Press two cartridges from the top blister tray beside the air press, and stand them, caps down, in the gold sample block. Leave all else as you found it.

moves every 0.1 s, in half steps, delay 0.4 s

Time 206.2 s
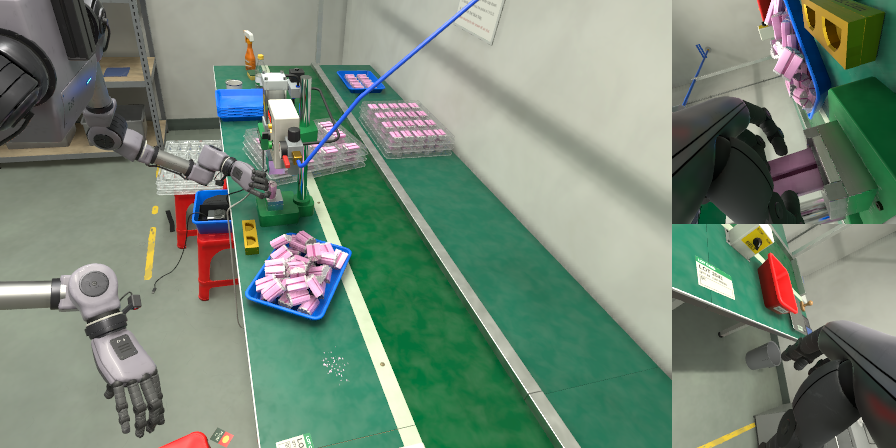C538 R423685348488590457587488452096t515488623i526605624m505606625r484606622l460602603e330625359 L460699549591536523471512595022t515480608i523429610m505457574r489460566l473462560e344650537

L494472499t502486496m500500497r500500497l500500498
L481474496m500500497r500500497l500500498
L458482489
L431490479m500500497r500499497l500499498
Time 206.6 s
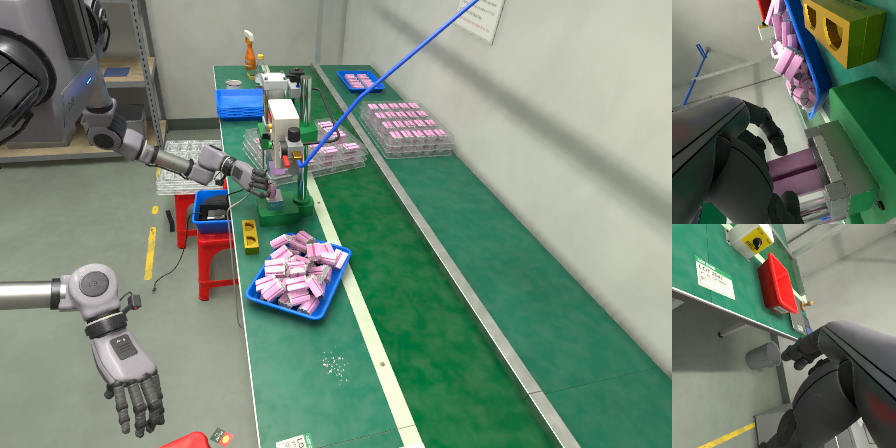C538 R423685348488590457587488452096t515488623i526605624m505606625r484606622l460602603e330625359 L460698549591536523471512595022t515480609i523429610m505456570r489460562l473462556e343650537

L422496456
L436502427m500500497l500499498
L468506402m500499498r500499499l500499498
L497508391500502500500
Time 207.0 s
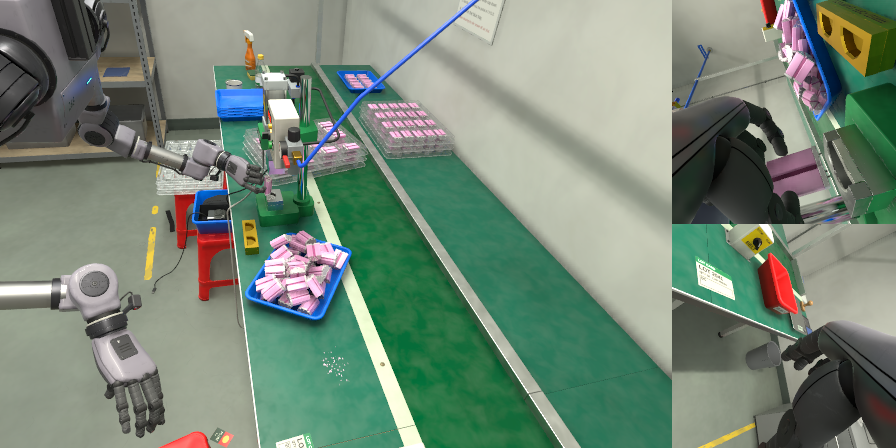C538 R423685348488590457587488452096t515488623i526605624m505606625r484606622l460602603e330625359 L453694547590536523471512595022t515480609i523429610m505456567r488460558l473462554e333647538

L514510387500504500500
L519512390
L516520400
L513530419
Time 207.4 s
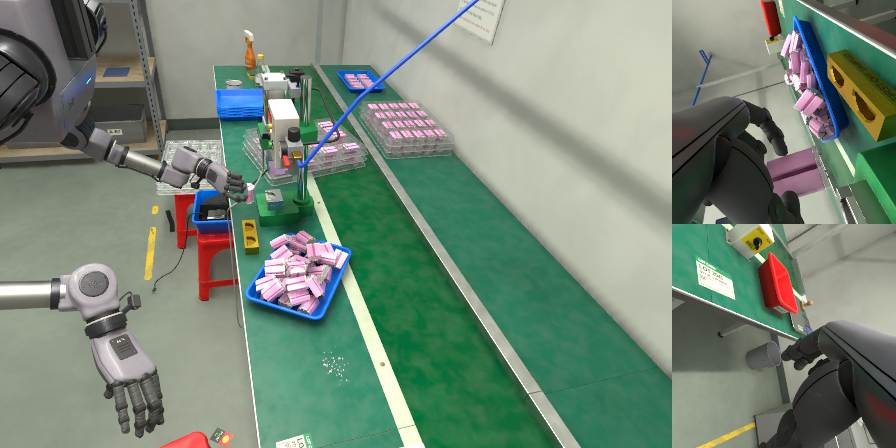C538 R422685348488589457587488452096t515488623i526605624m505606625r484606622l460602603e330625360 L444695529590536523471512595022t515480609i523429610m505456564r488458556l472461552e325647524

L509540442500504500500
L506546471
L501538491
L500522500
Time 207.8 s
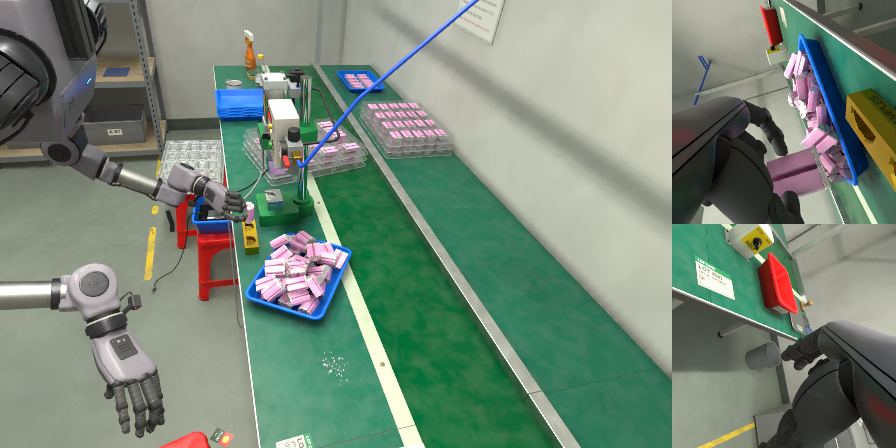C538 R423685348488589457587488452096t515488623i526605624m505606625r484606622l460602603e330625360 L447697510591536523472512595022t515480609i523429610m505455563r488458556l472461551e327648510

hold
hold
hold
L498510499500498493500
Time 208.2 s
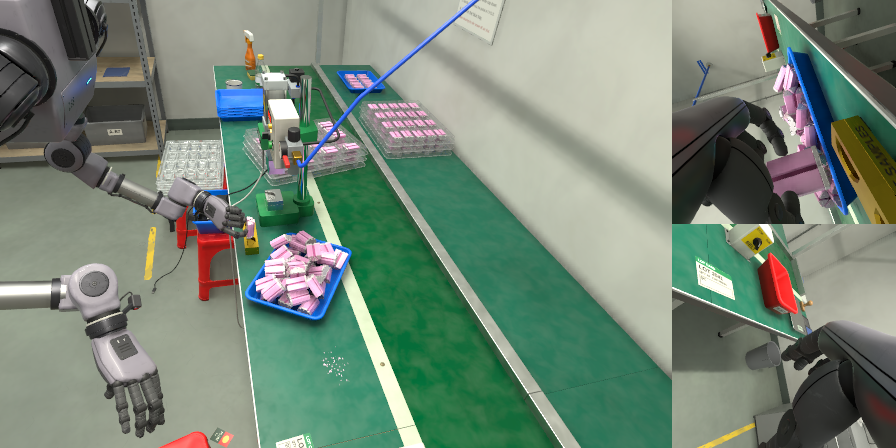C538 R423685348488589457587488452096t515488623i526605624m505606625r484606622l460602603e330625360 L448705505591535521473512596022t515480609i523429610m505455563r488458556l472461551e332649503

L495518497499498486500
L495522497499498486500
L496520500499498490500
L499520502
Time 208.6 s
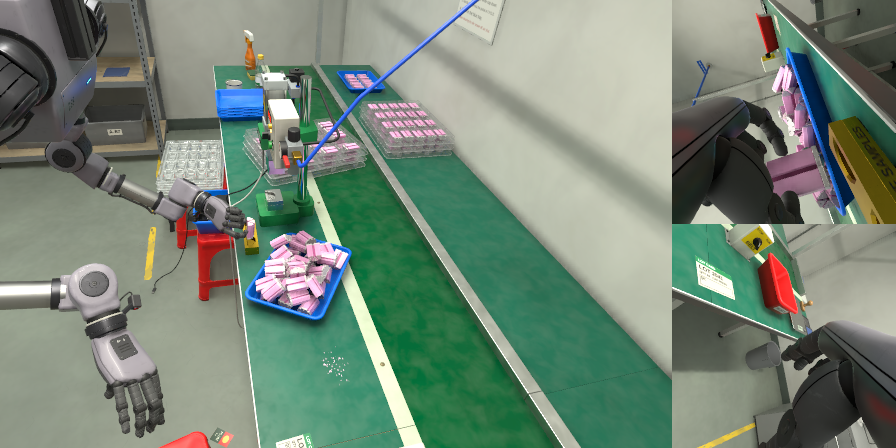C538 R423685348488590457587488452096t515488623i526605624m505606625r484606622l460602603e330625359 L448706505591535521473512596022t515480609i523429610m505455563r488458556l472461551e333650504

L500518500
L500518500
L500518500
L500512500
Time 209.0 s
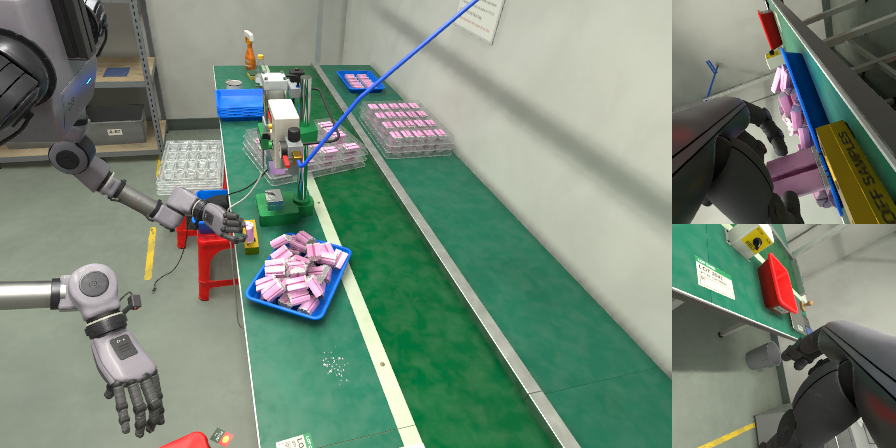C538 R423685348488590457587488452096t515488623i526605624m505606625r484606622l460602603e330625359 L447710504594527522473515595022t515480609i523429610m505455563r488458556l472461551e336650502

hold
hold
Lt502489496i499510496m500500499r500499500l500499499
Lt501496499i500504499m500500499l500499500
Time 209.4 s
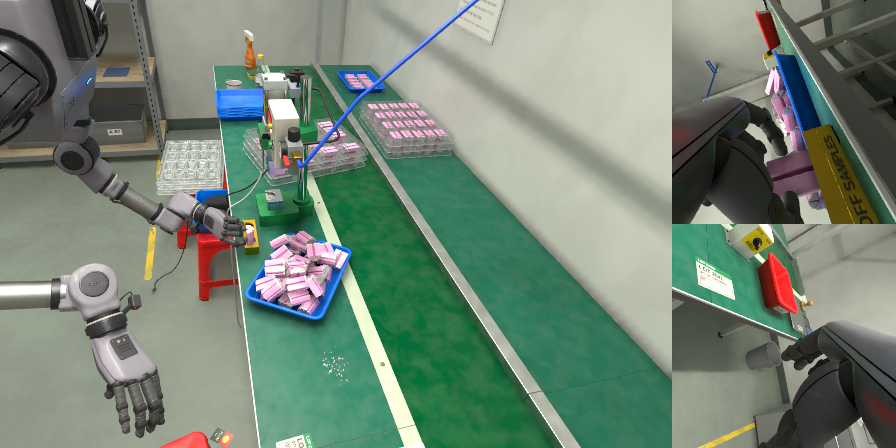C538 R423685348488590457587488452096t515488623i526605624m505606625r484606622l460602603e330625359 L448714504594527522473515595022t515480609i523429610m505455563r488458556l472461551e338651503

Lt500501500i500499500m500500501r500501500l500501500
Lm500500501r500501500l500501501
Lt500502500
Lt500503500i500497500m500501502r500500502l500500502
L500500500t500504500i500495500m500501505r500501505l500501504
Lm500501507r500502506l500501505
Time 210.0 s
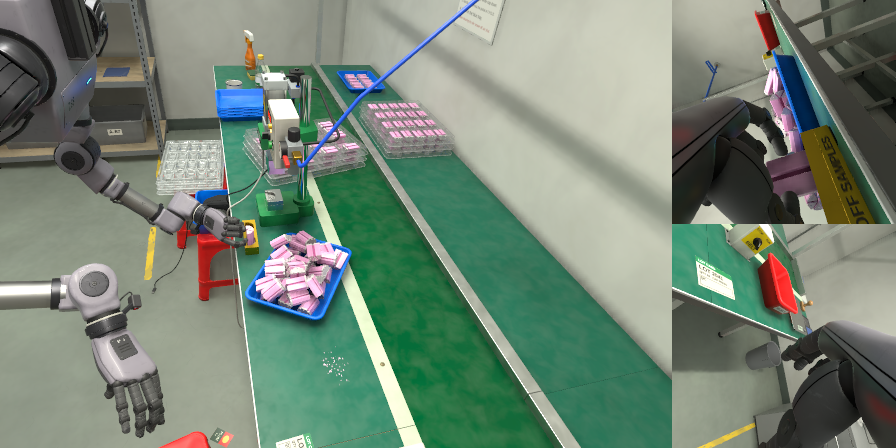C538 R423685348488590457587488452096t515488623i526605624m505606625r484606622l460602603e330625359 L448714504594527522473515595023t515480609i523429610m505455564r488458556l472461551e338651503

Lm500500506r500501506l500501505
Lm500500505r500500505
Lr500500503l500500502
Lt501500499m500500502r500500502l500500501
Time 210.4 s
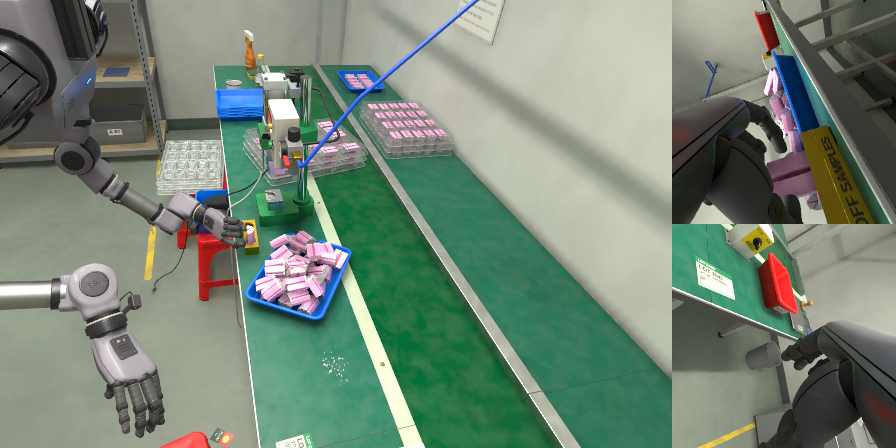C538 R423685348488590457587488452096t515488623i526605624m505606625r484606622l460602603e330625359 L448714504594527522473515595028t515484609i524424610m505457569r489460561l473462555e338651503

L496500500
L477496496
L458492491
L443484489
L441476493
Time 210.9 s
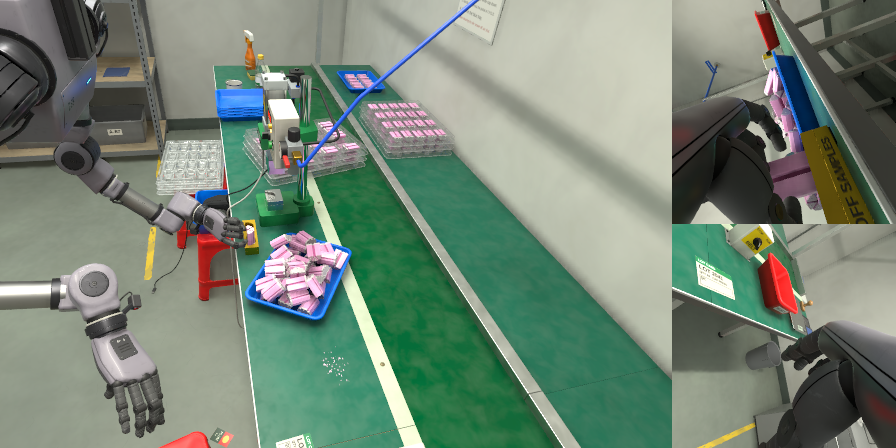C538 R423685348488590457587488452096t515488623i526605624m505606625r484606622l460602603e330625359 L448714504594527522473515595029t515484608i524424610m505457574r489460566l473462559e338651503

L430458505501502503500
L420442520500504504500
L413434544500508507500
L415440564499510509500
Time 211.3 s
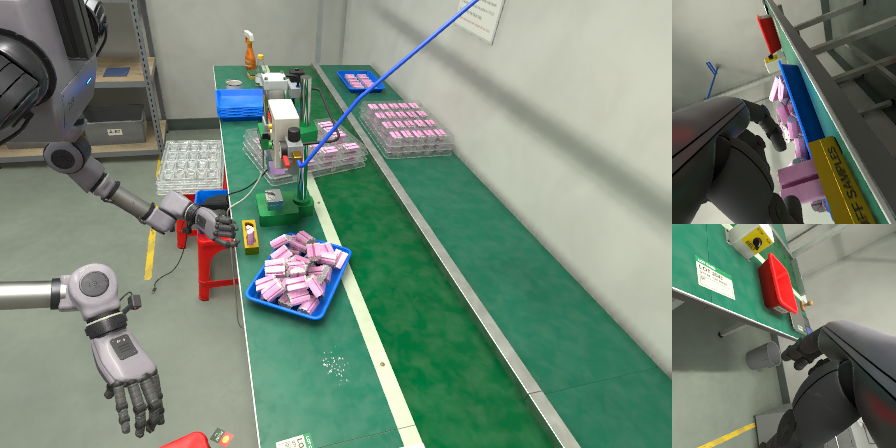C538 R423685348488590457587488452096t515488623i526605624m505606625r484606622l460602603e330625359 L439711503594527522473515595029t516484608i524424610m505457574r489460566l473462559e328648500

L427456587500512512500
L440478604501512514500
L458496617501512517500
L471508622501510517500
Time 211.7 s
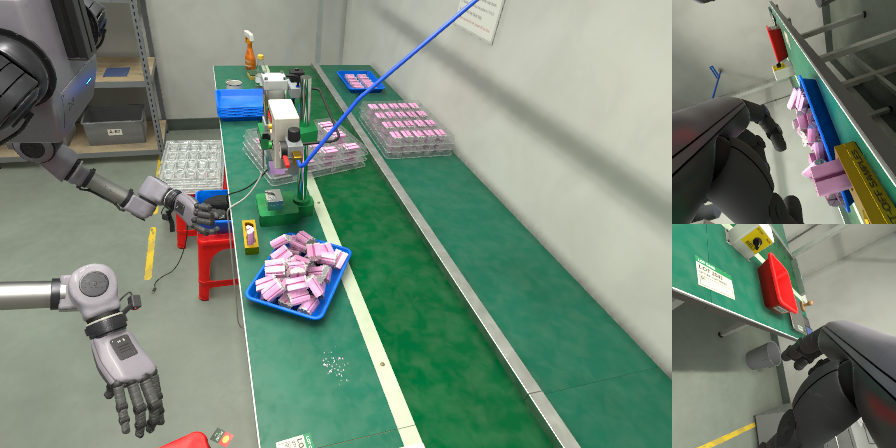C538 R422685348488590457587488452096t515488623i526605624m505606625r484606622l460602603e330625359 L423700508593532519476513596029t516484608i524424610m505457574r489460566l473462559e309639508

L484516623501508517500
L493518624503506518500
L501516627505504519500
L508512626506502517500
